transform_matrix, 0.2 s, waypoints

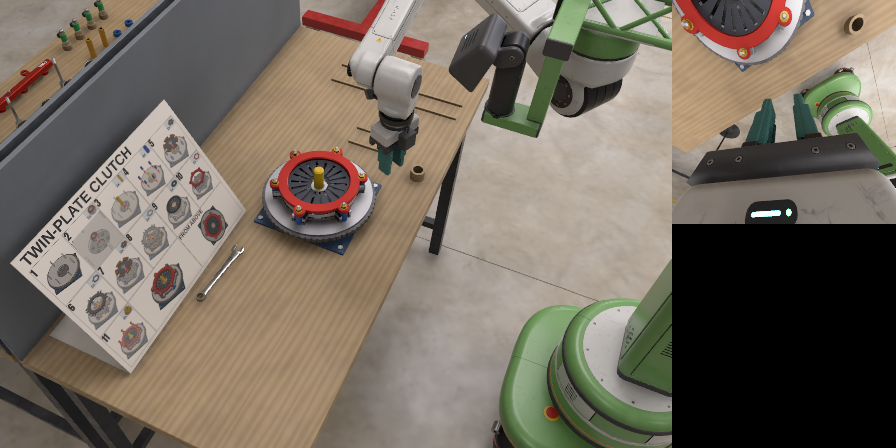R 639 148 237, 0 0 -100, -39 -92 0, 28. Base. Camera 345 1072 1250, 26 -56 -79, -91 -42 0
matrix: 0.920 -0.392 0.001 0.639 -0.392 -0.920 0.000 0.148 0.001 0.000 -1.000 0.237; gripper: 0.028
base: 0.000 0.000 0.000

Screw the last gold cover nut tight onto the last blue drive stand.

done
